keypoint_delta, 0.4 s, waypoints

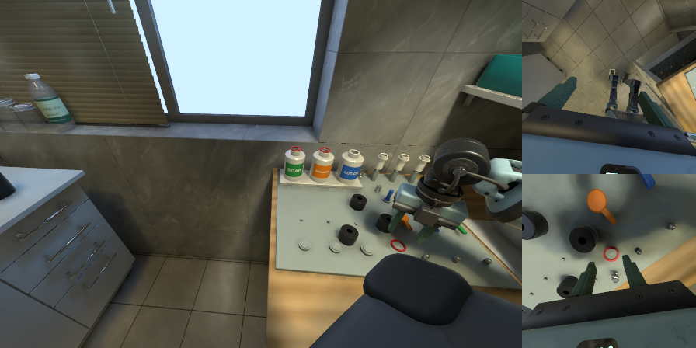R 361 388 282, 0 100 0, 82 0 -57, 47. L -321 105 -25, 0 100 0, 84 0 54, 110. Base. Head -33 36. Camera 456, 0 59 80, 100 0 0

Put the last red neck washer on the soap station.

R503543496500500499500499499 L500500500 B500500500
